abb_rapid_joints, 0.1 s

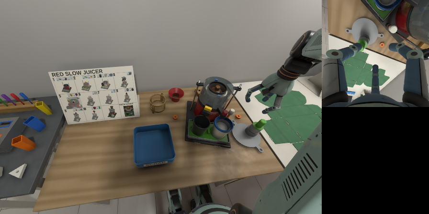R joints 40 11 96 8 65 -38, 358 -288 220, 0 0 -100, 100 -9 0, 71, tips 0 -44 147, 38 22 147, -38 22 147. Torso joints 160. Base. Head -8 51. Camera 56 199 644, 62 -9 -78, -14 -99 0
MoveAbsJ [40.1,10.7,96.0,8.3,64.9,-37.7], vmax, fine, tool0;
g_MoveTo 71.5;
Set_thumb [0.0,-44.0,147.0];
Set_index [37.7,21.9,146.7];
Set_middle [-37.6,21.9,146.7];
Set_torso [159.7];
Set_base [0.0,0.0,0.0];
Set_head [-8.0,51.0];

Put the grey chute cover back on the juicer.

MoveAbsJ [43.8,13.0,99.8,8.9,59.0,-39.0], vmax, fine, tool0;
g_MoveTo 72.1;
Set_thumb [0.0,-44.3,147.1];
Set_index [38.0,22.1,146.8];
Set_middle [-37.6,21.7,146.9];
Set_base [-0.2,-0.1,0.0];
Set_head [-7.8,51.0];
